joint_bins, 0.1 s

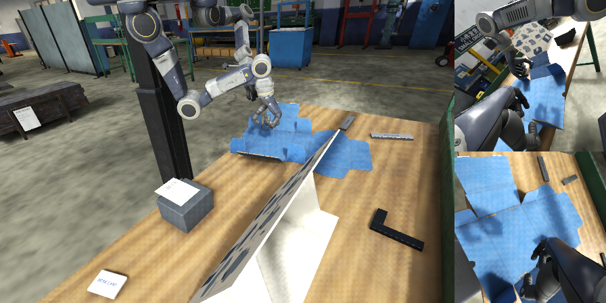R joints -37 23 22 91 -7 -103 -11, 414 -65 108, -42 -20 -88, 79 38 -47, 17, tips 17 24 106, 17 70 108, 6 43 74, -10 41 66, -22 39 59. L joints 74 82 -140 126 5 -17 53, 311 131 135, 10 -12 -99, -60 78 -16, 17, tips 17 -24 106, 17 -70 108, 6 -43 75, -10 -40 66, -22 -39 59. Torso joints 676. Base. Camera 639 -867 521, -37 77 -53, 92 39 -8

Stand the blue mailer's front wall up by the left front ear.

128 130 128 127 127 125 129 46 128 128 128 128 128 128 128 128 128 128 128 128 128 128 128 126 129 126 127 127 132 126 45 128 128 128 128 128 128 128 128 128 128 128 128 128 128 128 128 128 128 128
